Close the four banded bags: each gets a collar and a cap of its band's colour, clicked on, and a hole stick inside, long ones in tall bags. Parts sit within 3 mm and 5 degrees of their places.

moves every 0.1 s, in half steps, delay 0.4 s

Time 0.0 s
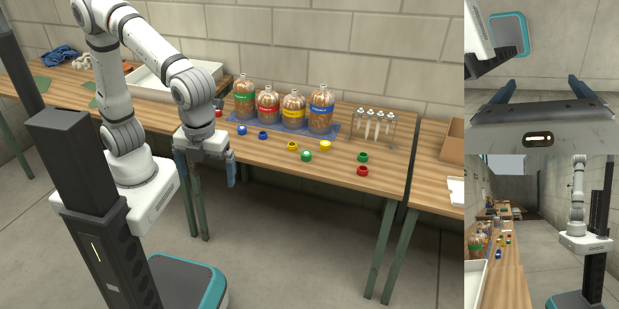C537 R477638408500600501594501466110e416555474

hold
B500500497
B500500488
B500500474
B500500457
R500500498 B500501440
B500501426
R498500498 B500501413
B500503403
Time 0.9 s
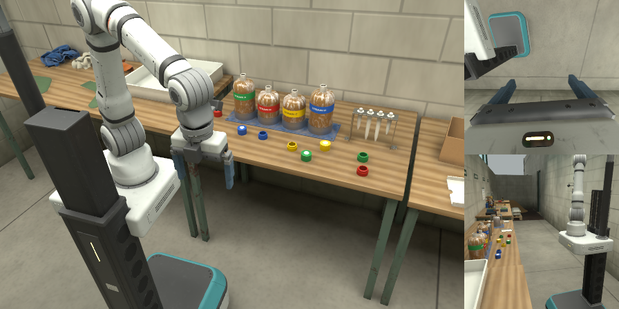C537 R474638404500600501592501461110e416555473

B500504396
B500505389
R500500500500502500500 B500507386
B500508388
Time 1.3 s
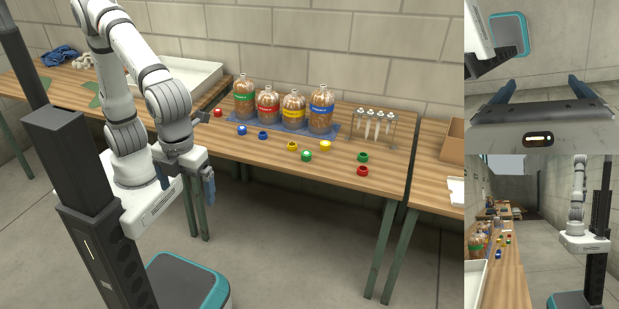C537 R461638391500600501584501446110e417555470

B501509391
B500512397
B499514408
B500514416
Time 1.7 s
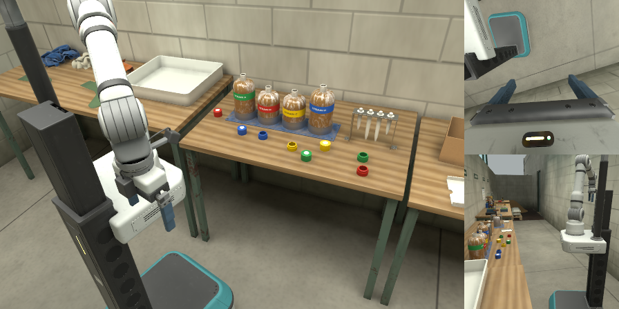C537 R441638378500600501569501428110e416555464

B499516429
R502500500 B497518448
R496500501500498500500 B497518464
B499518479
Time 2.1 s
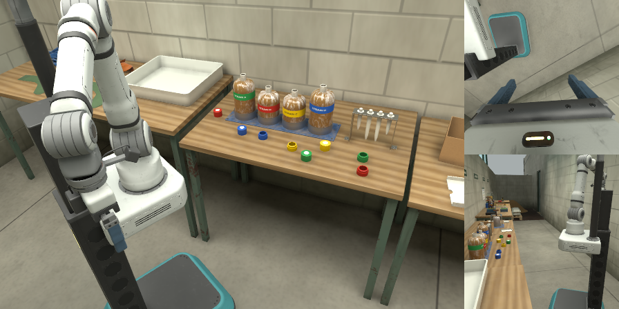C537 R426638371500600501556501417110e416555460

R504500501 B505520491
R501498504 B514520494
B523519489
B532517485
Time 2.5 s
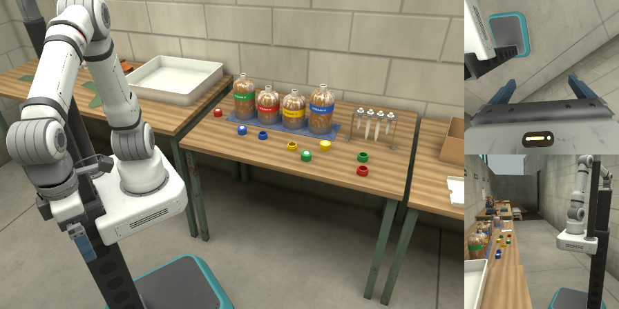C537 R418639368500600501550501413110e414555458

B539516483
B545515482
B551514481
B556514481
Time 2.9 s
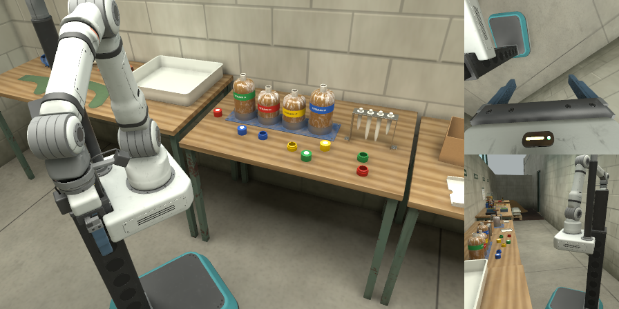C537 R429638375500600501551501414110e423555464

B559513481
B560512481
B560511482
B560510482
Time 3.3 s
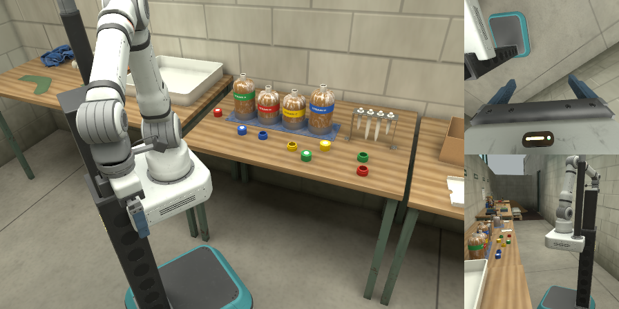C537 R448638386500600501552501414110e440555474

B558510482
B554509481
R500500498 B548508481
B542508481
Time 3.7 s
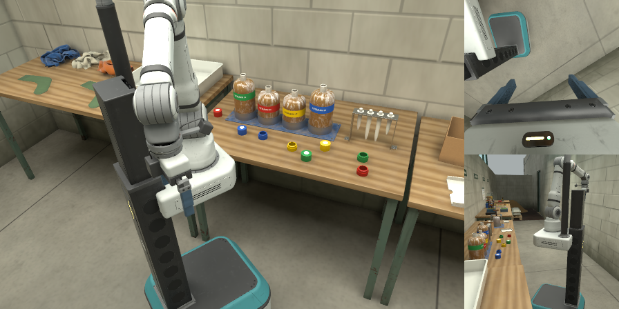C537 R467638398500600501552501414110e461555487

B536507482
B528507482
B519507482
B510507481
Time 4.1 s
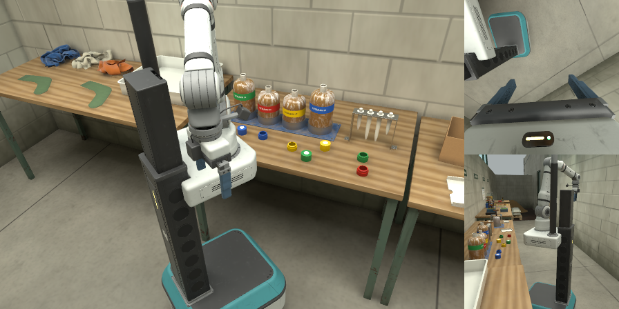C537 R486638409500600501552501414110e479555497

hold
hold
hold
hold
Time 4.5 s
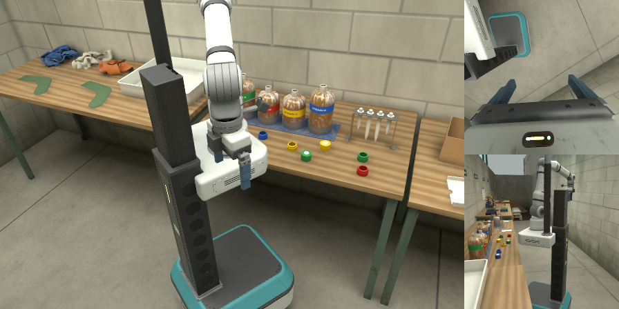C537 R492638412500600501551501414110e486555502

hold
hold
hold
R503502503 B500500500
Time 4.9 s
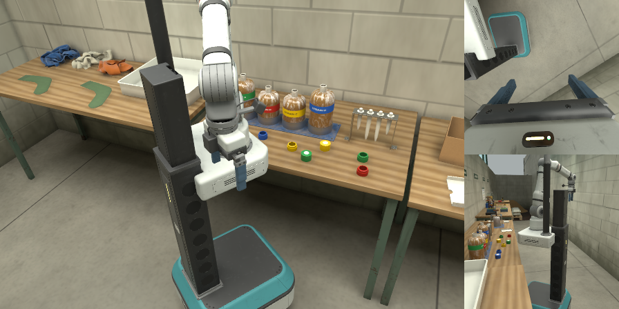C537 R490638412500600501549501413110e486555502

R518512516500498500500
R539526534500494500460
R559540552500492500460
R570548564500490500460
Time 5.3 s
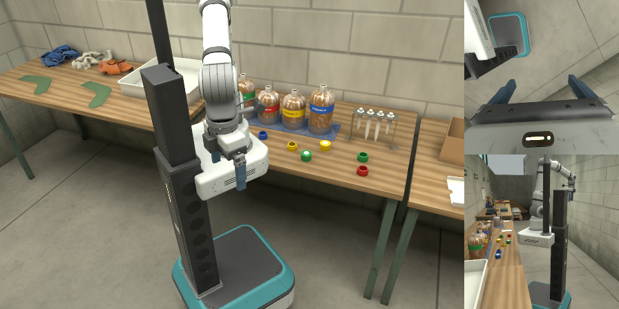C537 R490639413500600501549501413110e487555502

R578552573500490500460
R578554573500490498468
R578554571500490498500
R578554571500488498500
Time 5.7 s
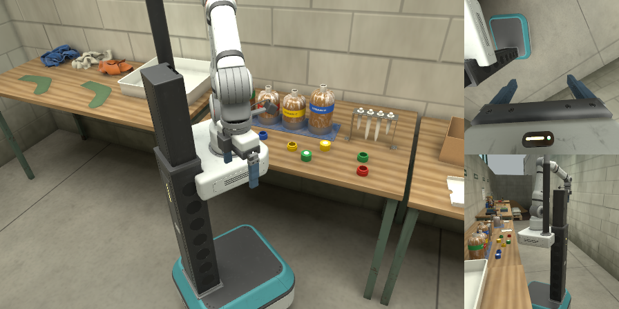C537 R502647424500600501555501416091e488554508

R579552570500488500500
R579552570502490500500
R578554571502490498500
R578554571500490498500
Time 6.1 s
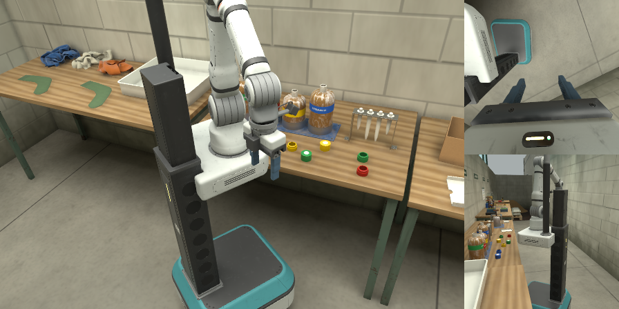C537 R516657437500600500560500420064e489553513

R578554571500490498500
R579554570502490500500
R579554570502488500500
R579554570502488498500
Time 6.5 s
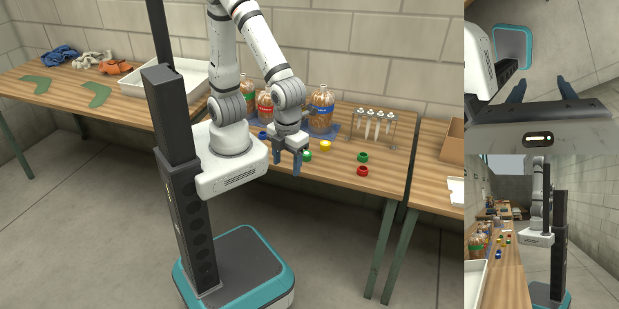C537 R532668451500600500566500425064e491553514

R580554572500490498500
R579554570500490498500
R581552570502490498500
R579552570502490498500
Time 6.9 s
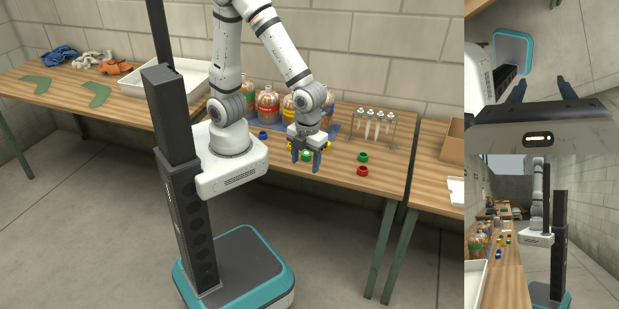C537 R547679466499600500571501430064e498555510

R580554572502490498500
R580554572502488500500
R581554570502488500500
R581554570500490498500
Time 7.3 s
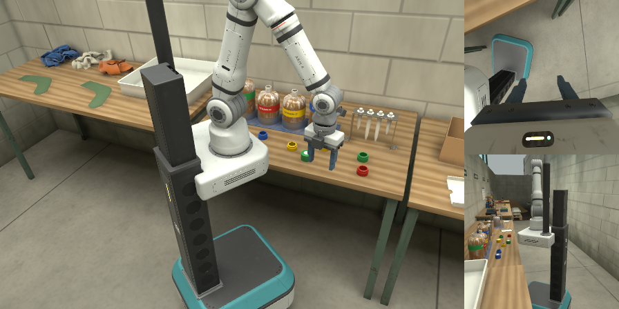C537 R565691482500600500577500436064e512558507

R582554572500490498500
R582554572502490498500
R579556570502490500500
R579556570502490500500
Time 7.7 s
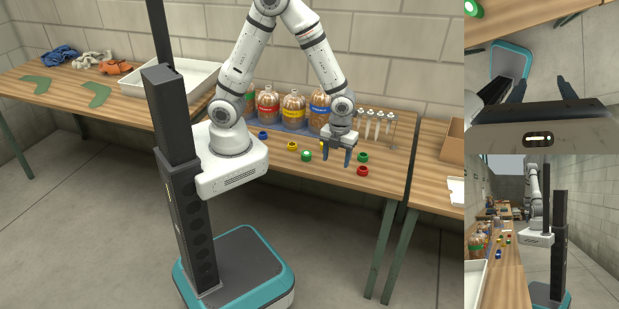C537 R581703497500600500581500442064e530564509

R579556570500488498500
R579558570500488498500
R577560569500490498500
R572560564502492500500
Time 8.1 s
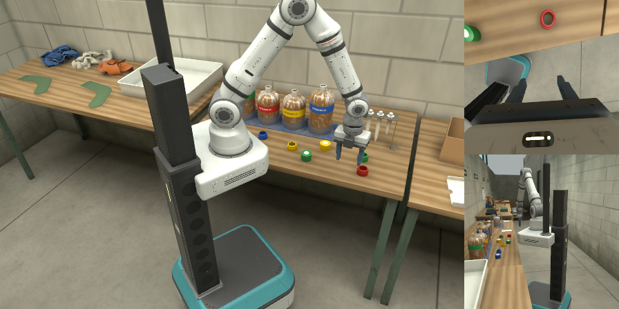C537 R594712510499600500585501447064e547574514

R554554547502494500500
R533544527
R514524509500498498500
R505508503
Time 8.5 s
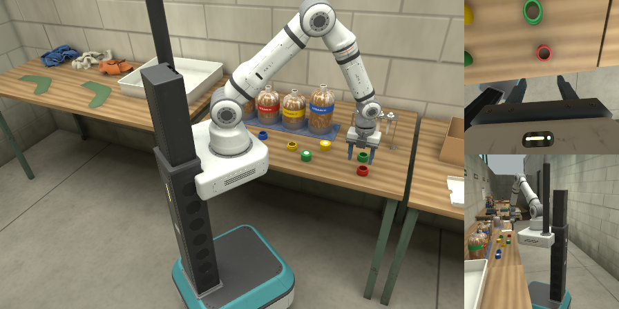C537 R610725524500600500589500453064e561586522

hold
hold
R499522504502500500493
R498546509
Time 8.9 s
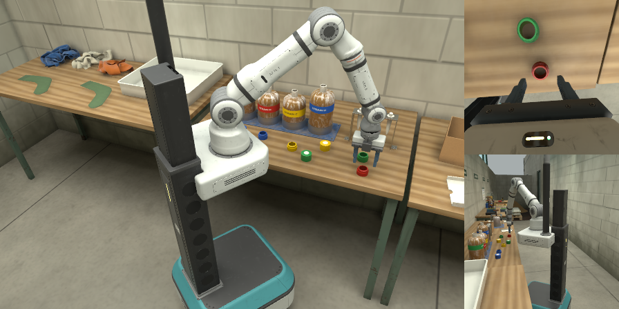C537 R614731527500600500589500455064e565592525

R498556509
R501548504
R500532500
R500520500
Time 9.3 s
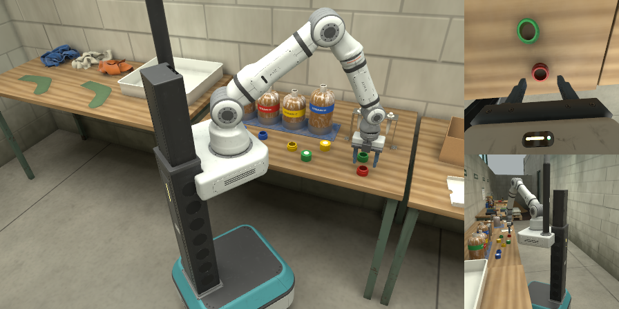C537 R614737529500600500589500455057e567595525

R500508500
hold
hold
R500500500500500500460
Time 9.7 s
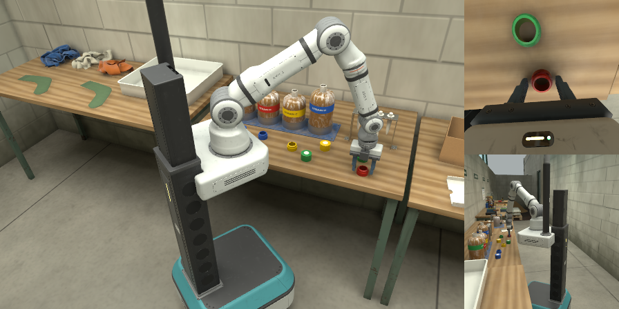C537 R614743529500600500589500455057e571601526

R500500500500500500460
R500500500500500500460
R500500500500500500460
R500500500500500500490
R500500500500500500490
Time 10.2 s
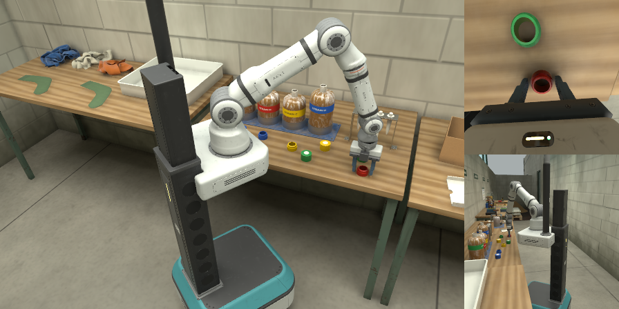C537 R614743529500600500589500455044e571601526

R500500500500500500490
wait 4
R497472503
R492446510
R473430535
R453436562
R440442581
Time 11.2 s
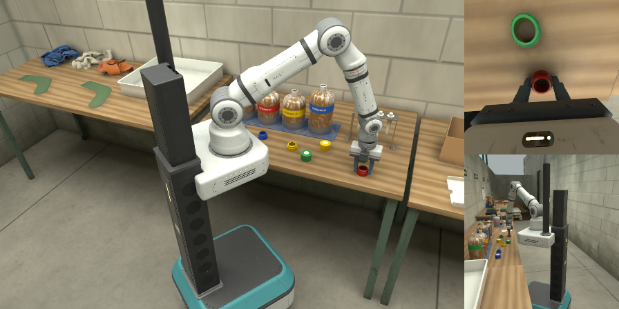C537 R614743529500600500589500455043e570600526

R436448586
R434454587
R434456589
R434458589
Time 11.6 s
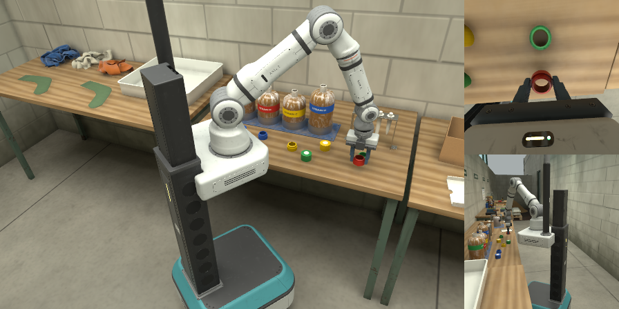C537 R606728540501600500589499455044e561588532

R434458589
R434460589
R434460589502498502500
R434460589
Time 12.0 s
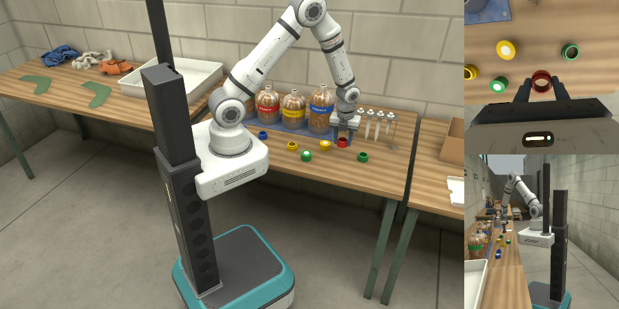C537 R592719558501600500589499455043e549578543

R434460589
R434460591
R434460591
R434460589
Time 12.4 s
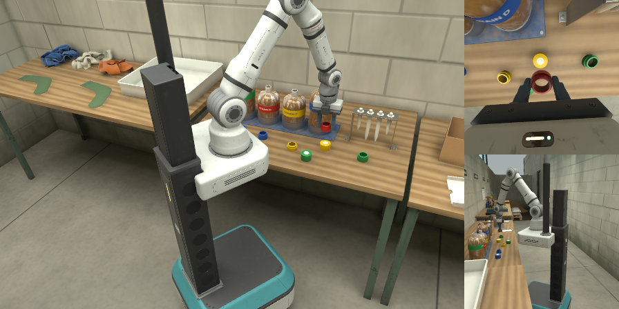C537 R579711576501600500590500456043e537572551

R432460589
R434460591
R434460591
R434460589502500502500
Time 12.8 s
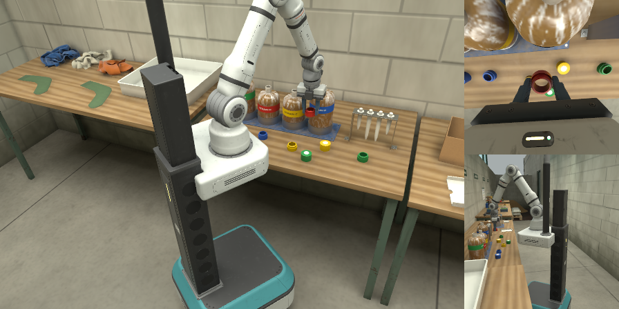C537 R567704592501600500590499456043e525568557

R434460589
R434460589
R434460589
R434460589
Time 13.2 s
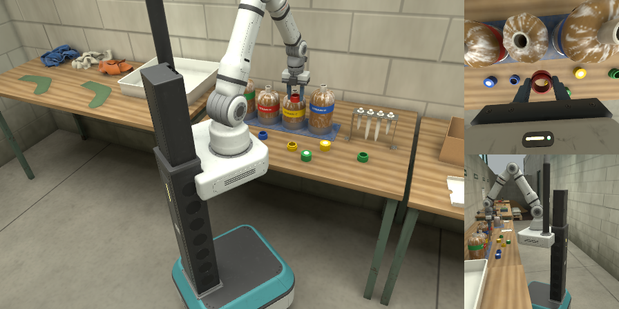C537 R553696610501600500590499456043e515566561

R436462586
R448470569
R464478549
R483488524
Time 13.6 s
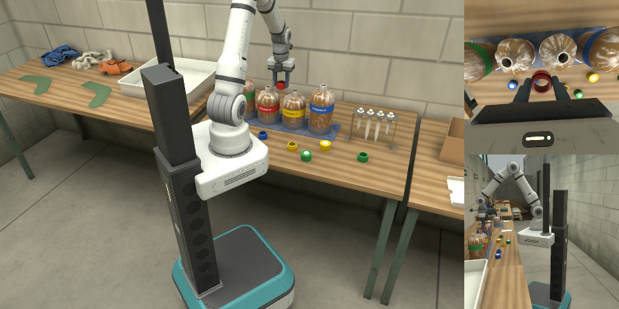C537 R540687628501600501590500456043e507566566

hold
hold
hold
hold
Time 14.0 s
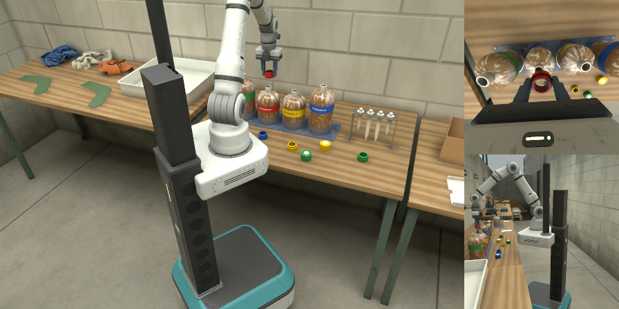C537 R530681641500600501590500456043e504567570

R499526496
R499552494500502500500
R499562494
R500554500
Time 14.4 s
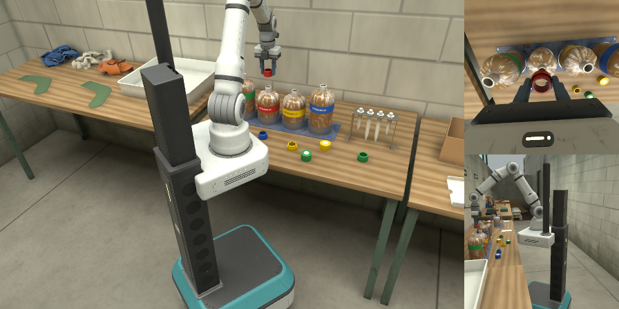C537 R530682641500600501590500456043e504567570

R500548498
R500544500
R500544500
R500542500
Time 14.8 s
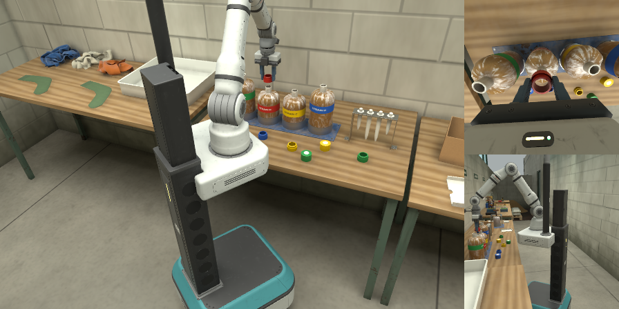C537 R529692640500600501589500455043e506571575

R500540500
R500534500
R500526500
hold
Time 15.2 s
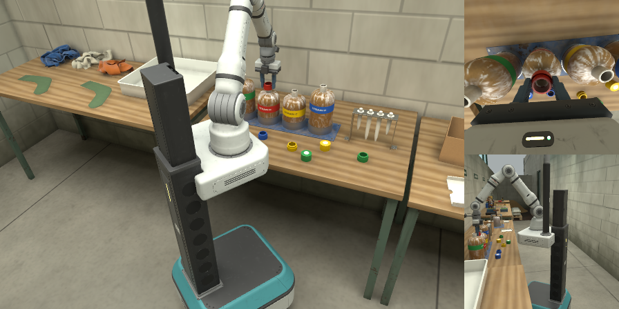C537 R530701640500600501589500455043e508575580

R500522500
hold
hold
R500510500
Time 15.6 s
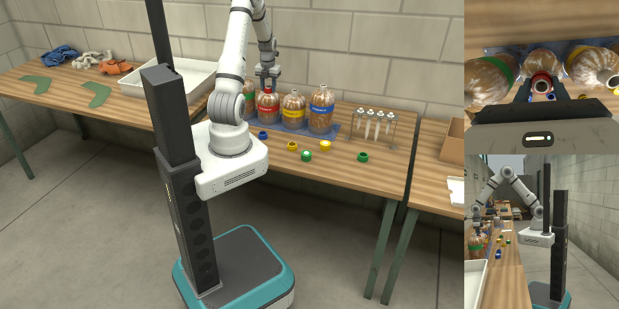C537 R530704640501600501590500456043e508576581

R500502500500500500510
R500500498500500500509
hold
hold
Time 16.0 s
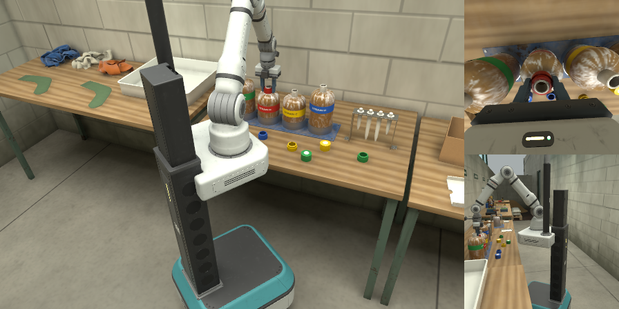C537 R530704640501600501589500455043e508576581

hold
hold
R500472500500500500512
R499450496
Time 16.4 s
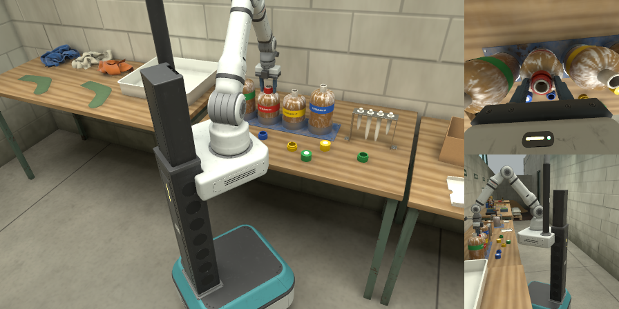C537 R530704640501600501589500455052e508575581

R491448469
R482470438
R475504417498500500500
R473534408
R473552408
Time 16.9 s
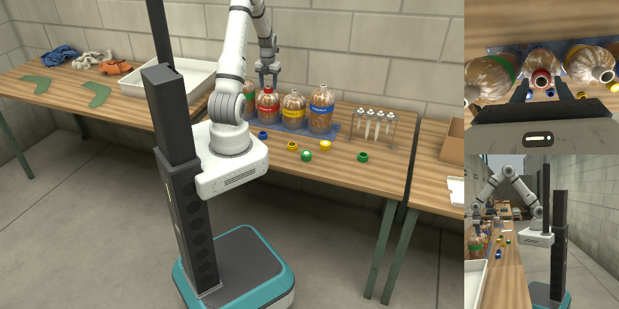C537 R529696636501600501589500455064e506571575

R473558410
R475566416
R479578427
R486592446
